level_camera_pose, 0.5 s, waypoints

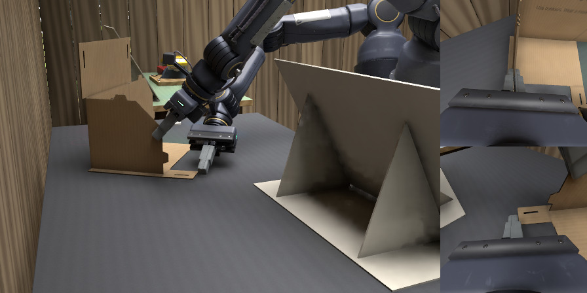R -39 336 977, -22 50 -84, -97 0 25, 0. L -134 253 971, -64 75 16, 24 1 97, 2. Base. Camera 351, 0 28 96, 100 0 0
R490584494478550416403500525000 L466563493436575516524501597002 B500500500

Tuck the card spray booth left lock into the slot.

R488581495478546414403500525000 L467566493438577517526500597000
